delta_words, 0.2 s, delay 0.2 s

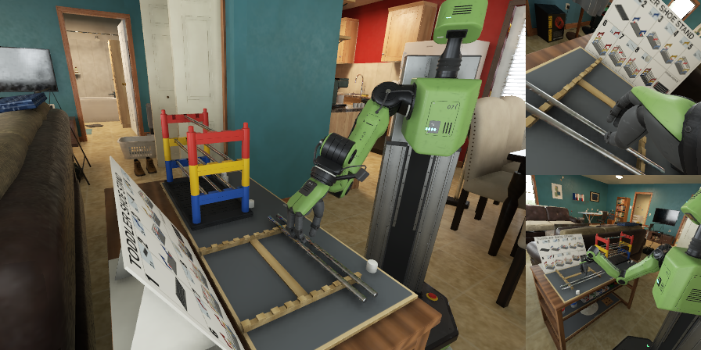R 119 369 593, 9 99 8, -87 12 -48, 18, tips 15 31 124, 24 63 125, 6 63 125, -10 40 66. Base. Camera 441, 1 34 94, 100 -3 0

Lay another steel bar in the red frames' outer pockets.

R right 5 down 12 near 4 tipnear 1 ccw 1t500500500i500500500m500500500r500500499 B500500500
